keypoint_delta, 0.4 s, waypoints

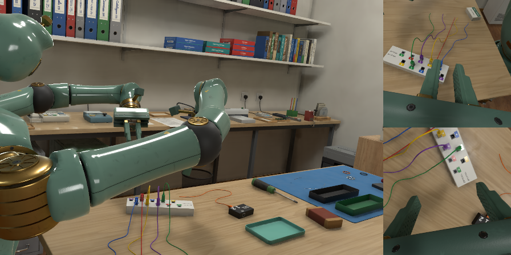R 22 293 988, -18 97 13, 10 -12 99, 84. L -154 265 1102, 25 57 -78, -96 2 -29, 20. Camera 464, 2 19 98, 100 -10 0

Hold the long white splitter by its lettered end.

R499586499 L499586499501500499501500499
